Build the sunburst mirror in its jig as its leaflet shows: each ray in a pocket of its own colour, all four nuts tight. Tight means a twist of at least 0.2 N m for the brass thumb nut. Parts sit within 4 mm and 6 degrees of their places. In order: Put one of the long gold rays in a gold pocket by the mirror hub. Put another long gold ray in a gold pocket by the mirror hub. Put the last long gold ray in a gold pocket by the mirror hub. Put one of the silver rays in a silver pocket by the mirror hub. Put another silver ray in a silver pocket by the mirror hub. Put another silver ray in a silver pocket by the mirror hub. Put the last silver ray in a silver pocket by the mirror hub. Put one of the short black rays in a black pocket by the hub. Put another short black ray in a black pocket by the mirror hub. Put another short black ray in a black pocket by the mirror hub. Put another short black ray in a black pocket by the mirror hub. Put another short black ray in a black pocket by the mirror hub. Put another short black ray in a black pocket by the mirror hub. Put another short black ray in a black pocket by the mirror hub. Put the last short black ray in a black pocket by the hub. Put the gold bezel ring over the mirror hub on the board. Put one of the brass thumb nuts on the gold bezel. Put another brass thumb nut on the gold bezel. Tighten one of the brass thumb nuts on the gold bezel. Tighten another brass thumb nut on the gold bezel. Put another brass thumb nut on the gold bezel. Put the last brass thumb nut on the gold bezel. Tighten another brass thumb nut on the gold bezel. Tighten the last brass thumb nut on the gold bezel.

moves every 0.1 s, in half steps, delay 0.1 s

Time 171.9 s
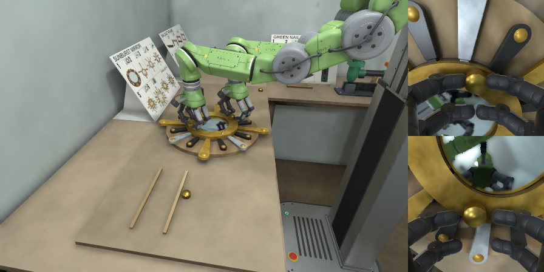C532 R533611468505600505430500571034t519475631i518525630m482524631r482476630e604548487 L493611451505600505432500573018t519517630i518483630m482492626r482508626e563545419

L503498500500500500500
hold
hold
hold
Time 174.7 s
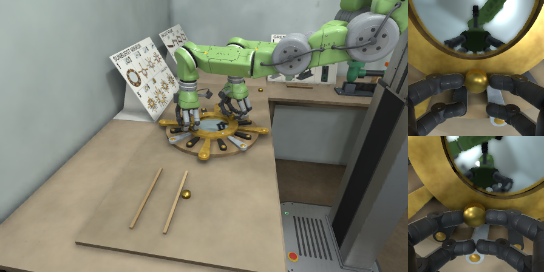C532 R532611469505600505425500567018t518482631i518516631m482508628r482491628e604548487 L486611446494600497546500411025t519521630i518479631m482480631r482520630e562539419

Rt500501499m500503501r500497501 L516498487500380500500
L519498490502380501500
Rt500503499i500493497m500499500r500501500 L521498494500380500500
Rt500505498i500491496m500497498r500504499 L521498499500378500500
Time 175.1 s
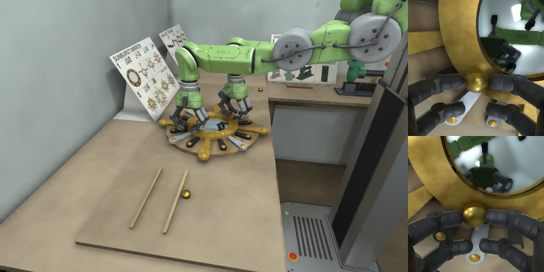C532 R532611469505600505425500567019t518481631i518516631m482511629r482488629e604548487 L489611443498600493597501478025t519521630i518479631m482480631r482520630e562536419

Rt500506497i500489494m500495497r500505497 L520498504500378500500
Ri500489495r500504498 L521498506500380500500
Rt500505498i500490495m500499499r500501499 L518498510502380501500
Rt500504499i500491496m500500501r500499501 L516498513502380501500
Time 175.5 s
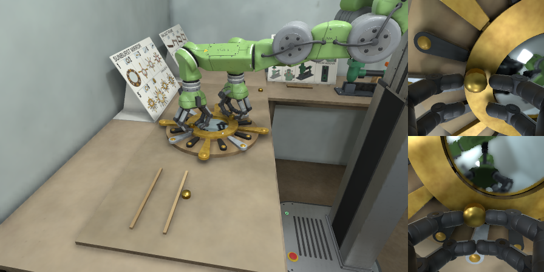C532 R532611469505600505426500567018t518482631i518516631m482507627r482493627e604548487 L493611444504600494579500561025t519521630i518479631m482480631r482520630e561532420

Ri500492496m500501501 L511498514500380500500
Rt500503499i500492497m500501501r500498501 L507496516500382500500
Ri500493497m500502501r500498501 L505498517500394500500
Rt500502499i500494497m500503501r500497501 L503498513500412500500
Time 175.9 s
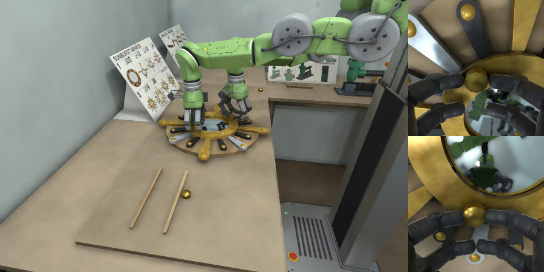C532 R532611469505600505426500567018t518482631i518516631m482508628r482491628e604548487 L495611447507600499506500600025t519521630i518479631m482480631r482520630e560527420

Rm500503501 L501496508500440500500
Ri500495498r500498501 L502498504500466500500
Rt500503499i500493497m500499500r500501500 L503500503500486500500
Rt500504498i500491496m500497499r500503499 L502498501502496501500
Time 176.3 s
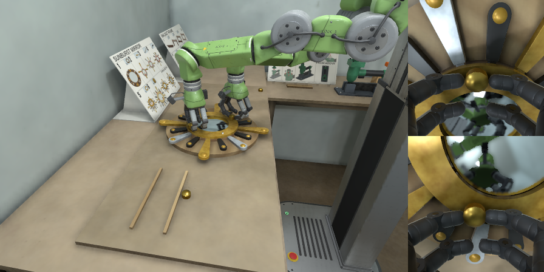C532 R532611469505600505425500567019t518481631i518516631m482511629r482489629e604548487 L495611449507600502468501595025t519521630i518479631m482480631r482520630e560525421

Rt500505498i500490495m500496498r500504498
L504498498500500500500
Rt500504498m500499499r500501499
Ri500491496m500501501r500499501 L503498500
Rt500503499i500492497m500502501r500498501 Lt500497500i500503500m500503500r500497500
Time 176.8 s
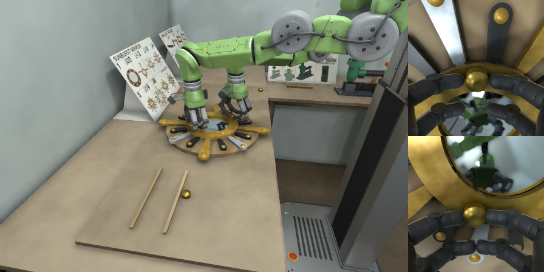C532 R532611469505600505425500567018t518482631i518516631m482507627r482492628e604548487 L495611449507600502467500594025t519521630i518479631m482480631r482520630e560525420

R501498498499504502500i500493497 L501498498500504500500t500495500i500505500m500505500r500495500e500508500
R503498497499512502500t500502499m500502501r500498501 L503498497500512500500i500505500m500505500
R505498497502530501500i500494497 L502498494500532500500t500498499i500505497m500504498r500497498
R506500492502552501500 L502498491500554500500t500492495i500514492m500512493r500489493
R507500488500582500500i500493497 L501498486500582500500t500486491i500522485m500519487r500481487
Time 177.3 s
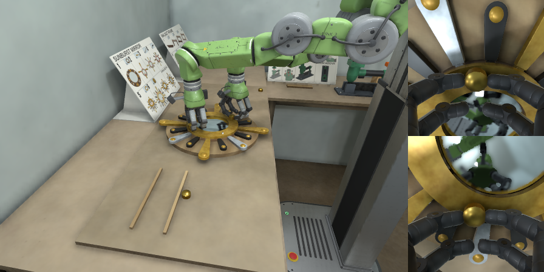C532 R533611469505600505433500574019t518481631i518516631m482509629r482490629e604549487 L495611449507600501478500597021t519518631i518481631m482485630r482515630e560527420

R508498484500606500500t500504499m500499500r500501500 L501498483500604500500t499485491i500524484m500518488r500482488
R504498483500618500500t500505498i500492496m500498499r500502499 L497496482500614500500t499483491i500526485m500512494r500487494
R501498483500620500500i500491496 L494496485500618500500t500484492i500524486m500511495r500489496
R497498482500620500500t500504498i500492496 L492498488500618500500t501485492i500523487m500510496r500490496
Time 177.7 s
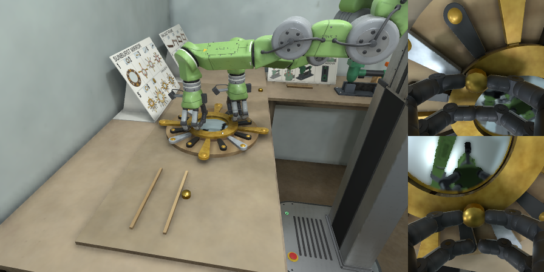C532 R534611465507600500497500600018t518481631i518516631m482509629r482490629e604552487 L494611445506600497545500589018t518517630i518482630m482494625r482506624e560529420

R493500484500620500500 L488498490500618500500t500488493i500519489m500506496r500494497
R489500486499620502500i500493496m500501500r500499500 L485498493500618500500t500492495i500515492m500502498r500498499
R486498491499620502500t500503499i500493497 L484498497499618502500t500494496i500512494m500499500r500501500
R484498495500620500500m500501501r500499501 L484498500499620502500t500495497i500509496m500497501r500503502
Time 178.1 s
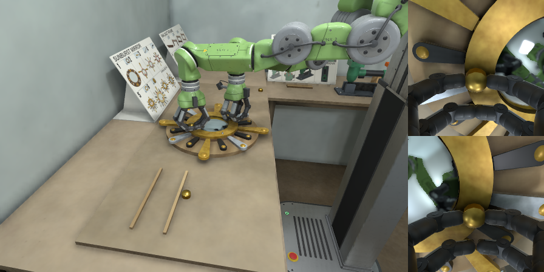C532 R533611461505600495574500567018t518481631i518516631m482508628r482491628e603556487 L491611443502600493597500525018t518517631i518482631m482494626r482506626e561533420

R481500498500620500500 L486498504500618500500t500496498i500507497m500496502r500505503
R480500502500620500500e496502499 L487498510500618500500t500497498i500506497m500496502r500505502
R482498506500620500500 L487498513500618500500i500505498m500496502r500504502
R484498510500620500500m500501500 L490498515500618500500m500498501r500502501
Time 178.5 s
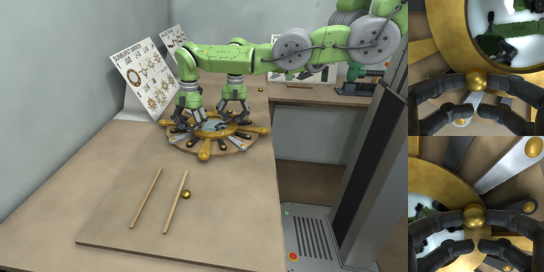C532 R529611460499600493599500487019t518481631i518516631m482509629r482490629e603558487 L488611444496600494582500443019t519518631i518482631m482490628r482510628e561536420

R486500514502620501500i500494497r500499500 L495500516500618500500t500495497i500508496m500501499r500498499
R490500518502620501500t500503499 L499498517500620500500t500493497i500511495m500505498r500495498
R494500521500620500500 L502498520500618500500t500492496i500512494m500506497r500494497
R498500522500620500500i500493497 L506498518500618500500t500491496i500513494m500506497r500495497
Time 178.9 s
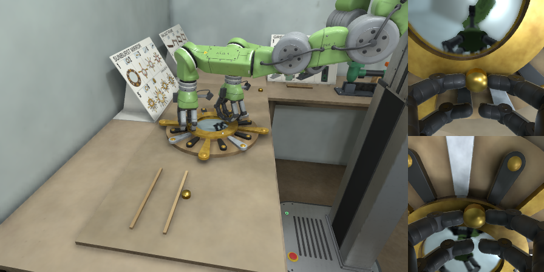C532 R525611462494600497554500416019t518481631i518516631m482510629r482490629e602559487 L486611447493600499510500401019t519518630i518482631m482490628r482510628e562538419

R502500523500620500500t500504498i500492496m500499499r500501499 L509498518500618500500t500492497i500512495m500502499r500498499
R505500522500620500500 L513498516500618500500t500493497i500511495r500501500
R511500522500620500500 L517498514500618500500t500494497i500509496m500498501r500501501
R515500520500620500500i499491496m500499500r500501500 L520498511500618500500t500495497i500508496m500497501r500502501
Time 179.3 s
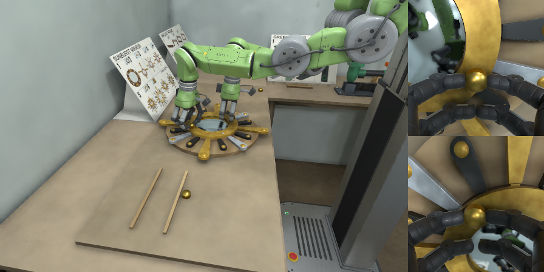C532 R524611466493600502470500405019t518481631i518516631m482509628r482490628e602561487 L487611451495600505432500427019t519517631i518482631m482493626r482507627e562540420

R517500517500620500500i499491495 L519498508500618500500t500496498i500507497m500496502r500503502
R521498512500622500500m500499500r500501500 L522498502500618500500i500506498
R522498508500618500500 L521498499500616500500
R520500504500604500500i499491496 L518498494500604500500i500507497r500501500
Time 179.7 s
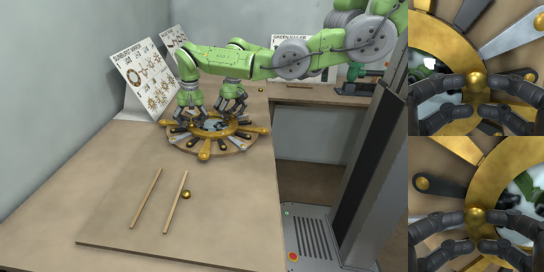C532 R527611469497600506408499462019t518482631i518517631m482509628r482491628e602562487 L490611452500600507400500503019t519517631i518482631m482490628r482510629e562542420

R517500501501588498500i499492496m500501500r500499500 L515498494500588500500i500508497m500501500r500500499
R513498500501562498500t500502499m500501501 L509498495500562500500t500495497i500508496r500499499
R508498499500538500500i499493497r500499501 L507498495500538500500t500494497i500509496m500502499r500498499
R506500499500518500500i499493497 L504498498500518500500i500510495m500503499r500498499
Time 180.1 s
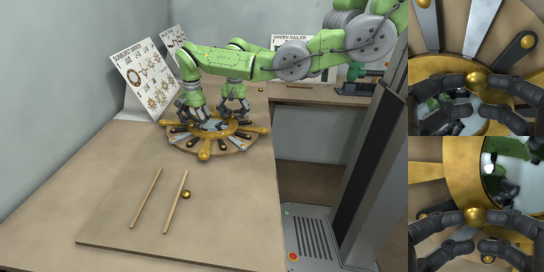C532 R530611470502600507403500524019t518481631i518516631m482509628r482490628e602563487 L493611451504600505422500562019t519518631i518482631m482490628r482510628e563543419

Ri499493496 Lt499493497r500498499
Ri499493497
Lt500494497
R504498501t500502499i499495498 Lt500496498i500507497m500499500
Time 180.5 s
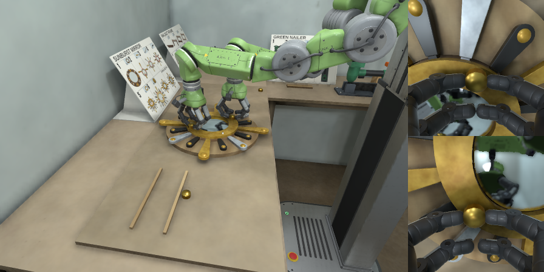C532 R530611470502600507405500532019t518481631i518516631m482509629r482490629e602563487 L494611451505600505427500568019t518517631i518482631m482493627r482508627e562543419

R504498501499494502500t500501500i500498499 L503498500502496501500t500499499i500503499
R502498501500488500500t500499500i500501500r500499500 L502498501502488501500t500501500i500499500r500501500
R499498502500470500500t500498500m500502500r500498500 L499498502500468500500t500501500i500499500m500499500r500502500
R494498501500446500500t500497500i500501500m500503500r500497500 L495498503500446500500t500502500i500498500m500498500r500503500
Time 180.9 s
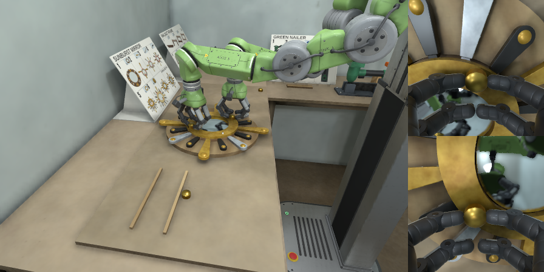C532 R530611470502600507404500528021t518481631i518518631m482509629r482490629e602563487 L493611451504600506424500565021t518518631i518482631m482492628r482508627e563543419

R490498500500418500500t500497500i500502500m500504500r500497500 L491498505500418500500t500502499i500498499m500497500r500503500
R486498499500396500500t500497500i500503499m500504500r500496500 L488498506500396500500t500504499i500496499m500496500r500504500
R484498495499384502500t500499500i500503499 L486498501500384500500t500501500i500497500m500494501r500506501
R485498490499382502500i500502499 L484498497500380500500i500500501m500493502r500507502
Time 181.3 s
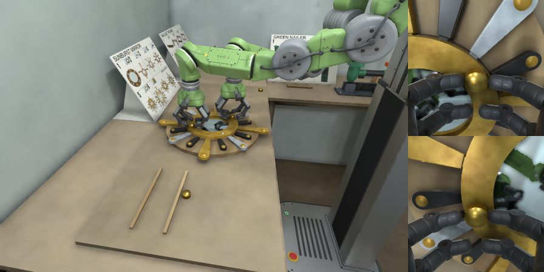C532 R528611470499600507403501474027t518477631i518521631m482513629r482486629e602562487 L491611452501600507401500516026t518521630i518479631m482489628r482512627e562542419

R489498488502382501500t500501500i500500499m500505501r500496501 L485498493500380500500i500502500m500494502r500506502
R491498485502382501500t500502499i500498500m500505501r500496501 L486498491499382502500t500499500m500495502r500504502
R495498483500382500500 L490498487499382502500
R498498483500384500500m500503501r500498501 L491498485502382501500r500501501
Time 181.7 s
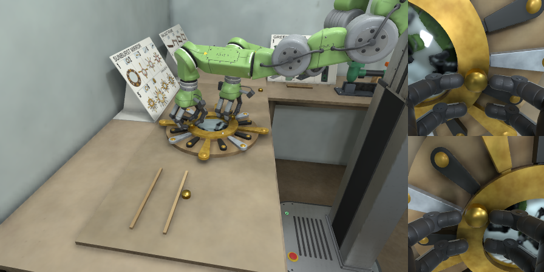C532 R525611467494600504456500410027t518478631i518521630m482518630r482482630e602561487 L487611451496600505424500435026t518521631i518479631m482482630r482519629e562540420

R503498484500382500500t500501500 L495498483502380501500
R507500482500382500500 L500496482500380500500
R511500483500382500500 L504498483500380500500
R513498487499382502500 L507498482500382500500
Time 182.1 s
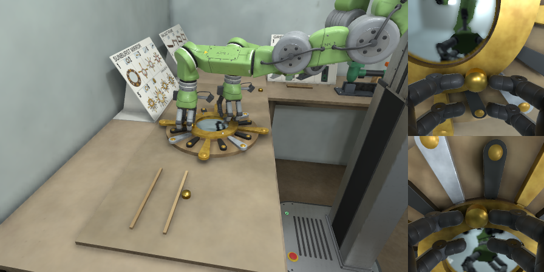C532 R525611463494600498539500408025t518479631i518521631m482520630r482480631e602560487 L486611448493600500500500400025t518521631i518479631m482480630r482520630e562537419

R516498490500384500500 L511498483500382500500e496494502
R518500491500384500500e498492499 L514498486500380500500e496492502
R518498494500382500500 L516498490500380500500
R518498500500382500500 L519500492500382500500
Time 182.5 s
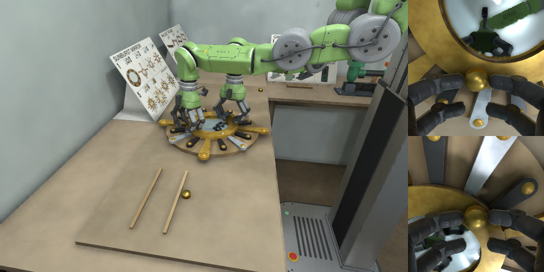C532 R528611461497600494595500468025t518479631i518520631m482520630r482480631e603558487 L487611444495600495576500435025t518521631i518479631m482480630r482520630e561535419

R520498504500382500500e497496500 L521498496500382500500e499494502
R519498508500382500500e497502500 L521498499500380500500e499498502
R517498511500382500500e497504500 L520498504500380500500e499502502
R513498513500382500500e496502499 L518498507500380500500e496496502
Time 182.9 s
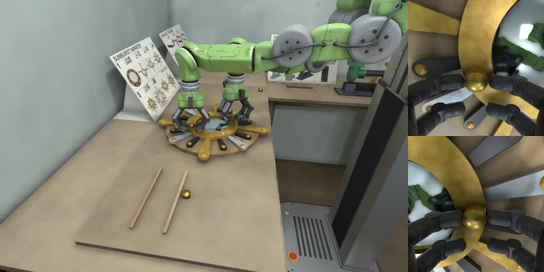C532 R532611461503600494586500551025t518479631i518520631m482520630r482480631e603558487 L491611443501600493599500515025t518521631i518479631m482480630r482520630e561534419

R511500514500382500500e497502500 L517500511500382500500e496500502
R507498516500382500500e496500499 L514498514500382500500e496498502
R505498517500382500500e497500500 L510498516500380500500e496498502
R500498518500384500500e496498499 L507496516500382500500e496500502
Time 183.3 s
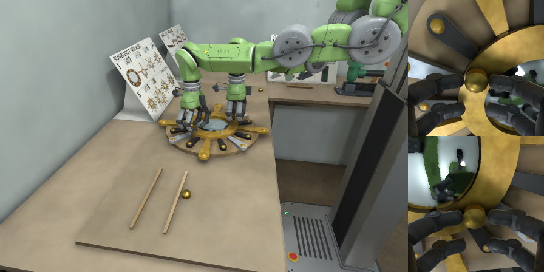C532 R534611464507600499518500598025t518479631i518520631m482520630r482480631e603559487 L494611445506600496553500585025t518521631i518479631m482480630r482520630e562534420

R499500517500396500500 L503498515500396500500
R497500513500414500500 L503498513500414500500
R497498507502440501500 L502498510500440500500
R499498504502466501500 L503500505500464500500
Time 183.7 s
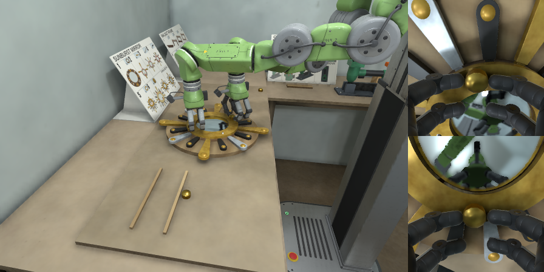C532 R533611468506600503447500585025t518479631i518520631m482520630r482480631e603558487 L495611448507600501481500598025t518521631i518479631m482480630r482520630e561533420

R502500501500486500500 L500498503
R502498501500496500500
hold
hold
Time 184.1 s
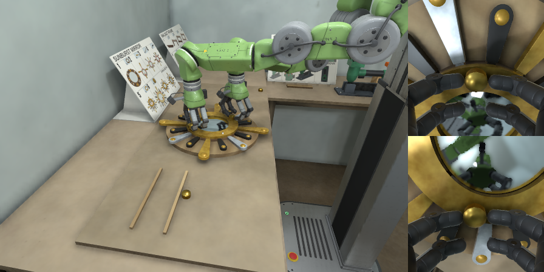C532 R533611468505600505434500575025t518479631i518520631m482520630r482480631e603557487 L495611449507600502465500594025t518521631i518479631m482480630r482520630e561532420

R501500498500504500500t500503500i500497500m500497500r500503500 L504498498500504500500t500497500i500503500m500502501r500498501
R503500497500512500500t500506500i500495500m500495500r500505500 L504498498500512500500t500494500i500505500m500505501r500496501
R504498495500532500500t500501500i500495500m500495500r500505500 L504498495502530501500i500505500m500505500r500495500
R506498492500554500500t500502498i500496498m500497498r500504498 L502498491500552500500t500498498i500505497m500504497r500496497
